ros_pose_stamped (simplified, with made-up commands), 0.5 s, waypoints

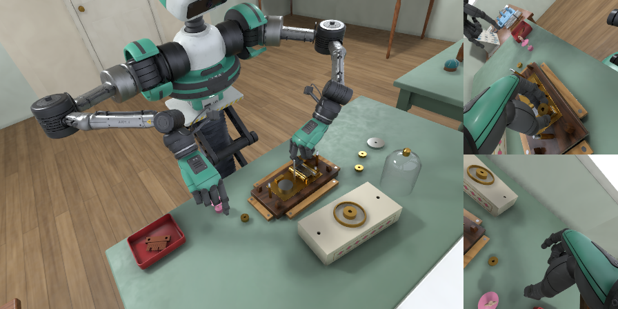R 517 -270 149, 0 0 -100, 100 0 0, 54, tips 15 0 125, 15 94 125, 6 43 74, -10 40 66, -22 39 60. L 493 57 65, 0 1 -100, 14 99 1, 16, tips 15 -30 124, 24 -62 126, 6 -60 125, -10 -41 56, -22 -41 51. Base. Camera 966 -426 674, -68 35 -64, 56 81 -16
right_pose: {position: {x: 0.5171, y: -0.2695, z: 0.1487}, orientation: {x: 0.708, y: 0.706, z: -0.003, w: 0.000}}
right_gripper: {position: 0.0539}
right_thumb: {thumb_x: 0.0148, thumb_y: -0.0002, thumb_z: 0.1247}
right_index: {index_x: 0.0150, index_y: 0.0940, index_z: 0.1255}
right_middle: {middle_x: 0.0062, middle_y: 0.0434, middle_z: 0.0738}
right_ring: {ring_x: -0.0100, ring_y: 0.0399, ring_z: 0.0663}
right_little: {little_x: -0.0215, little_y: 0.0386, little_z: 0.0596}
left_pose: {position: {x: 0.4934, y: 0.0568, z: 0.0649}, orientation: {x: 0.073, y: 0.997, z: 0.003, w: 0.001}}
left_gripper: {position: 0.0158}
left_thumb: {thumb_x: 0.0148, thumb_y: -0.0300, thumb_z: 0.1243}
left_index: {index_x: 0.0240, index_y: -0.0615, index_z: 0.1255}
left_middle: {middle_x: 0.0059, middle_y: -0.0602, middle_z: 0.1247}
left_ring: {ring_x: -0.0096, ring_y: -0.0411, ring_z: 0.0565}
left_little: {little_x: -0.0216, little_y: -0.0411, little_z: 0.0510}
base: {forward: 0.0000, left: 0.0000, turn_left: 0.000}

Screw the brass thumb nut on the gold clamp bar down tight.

right_pose: {position: {x: 0.5168, y: -0.2697, z: 0.1488}, orientation: {x: 0.708, y: 0.706, z: -0.003, w: 0.000}}
right_gripper: {position: 0.0543}
right_thumb: {thumb_x: 0.0149, thumb_y: -0.0002, thumb_z: 0.1247}
right_index: {index_x: 0.0150, index_y: 0.0942, index_z: 0.1255}
right_middle: {middle_x: 0.0062, middle_y: 0.0438, middle_z: 0.0731}
right_ring: {ring_x: -0.0100, ring_y: 0.0399, ring_z: 0.0657}
right_little: {little_x: -0.0211, little_y: 0.0391, little_z: 0.0593}
left_pose: {position: {x: 0.4906, y: 0.0562, z: 0.0655}, orientation: {x: 0.534, y: 0.845, z: -0.002, w: 0.002}}
left_gripper: {position: 0.0013}
left_thumb: {thumb_x: 0.0169, thumb_y: -0.0480, thumb_z: 0.1184}
left_index: {index_x: 0.0222, index_y: -0.0514, index_z: 0.1227}
left_middle: {middle_x: 0.0063, middle_y: -0.0537, middle_z: 0.1218}
left_ring: {ring_x: -0.0101, ring_y: -0.0435, ring_z: 0.0561}
left_little: {little_x: -0.0215, little_y: -0.0418, little_z: 0.0505}
